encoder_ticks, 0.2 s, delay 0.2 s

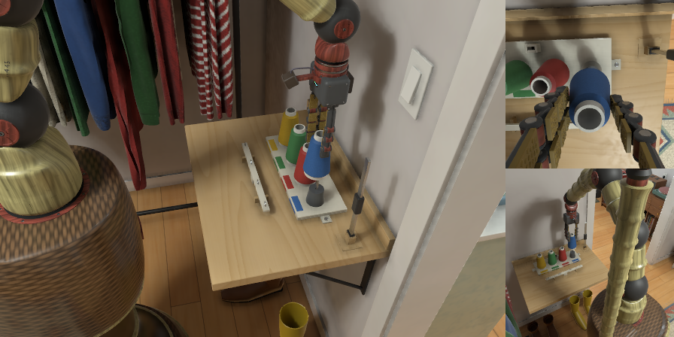R joints 11 16 26 86 2 51 -3, 631 -88 203, 0 1 -100, -15 -99 -1, 47. Torso joints 245. Base. Camera 221 -722 786, 27 69 -67, 93 -37 0
2169,2233,2343,3030,2069,2627,2013,47,245,0,0,2048

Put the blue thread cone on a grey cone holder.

2172,2247,2346,3020,2067,2613,2011,40,245,0,0,2048
